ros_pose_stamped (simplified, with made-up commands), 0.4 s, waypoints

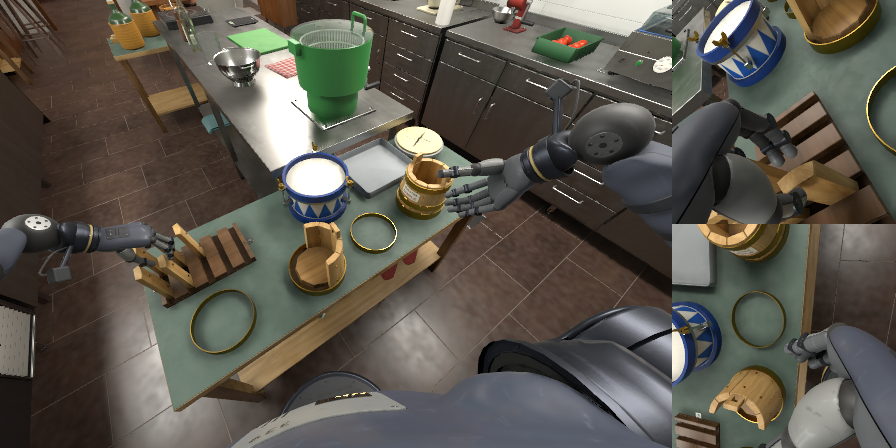R 414 -320 1176, 40 80 -45, 15 -54 -83, 96, tips 15 -12 123, 21 106 124, 4 106 125, -13 107 122, -28 104 102. L 537 348 961, 2 -6 -100, -35 94 -6, 28, tips 15 -25 124, 24 -68 125, 7 -68 125, -10 -40 66, -22 -39 60. Base. Head -14 53. Camera 122 -18 1528, 58 -15 -80, -24 -97 0
right_pose: {position: {x: 0.4142, y: -0.3198, z: 1.1760}, orientation: {x: -0.849, y: 0.035, z: -0.215, w: 0.481}}
right_gripper: {position: 0.0960}
right_thumb: {thumb_x: 0.0150, thumb_y: -0.0120, thumb_z: 0.1231}
right_index: {index_x: 0.0211, index_y: 0.1057, index_z: 0.1242}
right_middle: {middle_x: 0.0040, middle_y: 0.1064, middle_z: 0.1253}
right_ring: {ring_x: -0.0125, ring_y: 0.1067, ring_z: 0.1216}
right_little: {little_x: -0.0282, little_y: 0.1044, little_z: 0.1022}
left_pose: {position: {x: 0.5370, y: 0.3481, z: 0.9607}, orientation: {x: -0.176, y: 0.984, z: -0.031, w: 0.004}}
left_gripper: {position: 0.0277}
left_thumb: {thumb_x: 0.0151, thumb_y: -0.0254, thumb_z: 0.1242}
left_index: {index_x: 0.0239, index_y: -0.0682, index_z: 0.1251}
left_middle: {middle_x: 0.0068, middle_y: -0.0680, middle_z: 0.1253}
left_ring: {ring_x: -0.0098, ring_y: -0.0403, ring_z: 0.0659}
left_little: {little_x: -0.0215, little_y: -0.0387, little_z: 0.0599}
base: {forward: 0.0000, left: 0.0000, turn_left: 0.000}
head: {pan: -0.244, tilt: 0.927}

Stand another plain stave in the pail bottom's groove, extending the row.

right_pose: {position: {x: 0.4144, y: -0.3200, z: 1.1759}, orientation: {x: -0.849, y: 0.035, z: -0.215, w: 0.481}}
right_index: {index_x: 0.0211, index_y: 0.1056, index_z: 0.1243}
right_middle: {middle_x: 0.0039, middle_y: 0.1063, middle_z: 0.1253}
right_ring: {ring_x: -0.0126, ring_y: 0.1067, ring_z: 0.1216}
right_little: {little_x: -0.0282, little_y: 0.1043, little_z: 0.1022}
left_pose: {position: {x: 0.5381, y: 0.3478, z: 0.9404}, orientation: {x: -0.176, y: 0.984, z: -0.032, w: 0.008}}
left_gripper: {position: 0.0281}
left_thumb: {thumb_x: 0.0151, thumb_y: -0.0249, thumb_z: 0.1242}
left_index: {index_x: 0.0230, index_y: -0.0690, index_z: 0.1251}
left_middle: {middle_x: 0.0068, middle_y: -0.0681, middle_z: 0.1253}
left_ring: {ring_x: -0.0099, ring_y: -0.0400, ring_z: 0.0661}
left_little: {little_x: -0.0213, little_y: -0.0387, little_z: 0.0599}
